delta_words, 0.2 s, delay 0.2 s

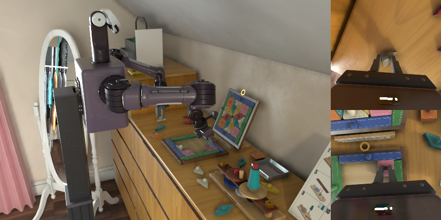R 216 688 1332, 40 90 16, 38 0 -93, 13. L -44 703 1762, 0 100 0, 80 0 -60, 29. Base. Camera 1759, -1 35 94, 100 2 0

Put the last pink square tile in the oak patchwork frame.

R right 1 down 1 tipaway 0 close 13 L right 2 near 3 B500500500
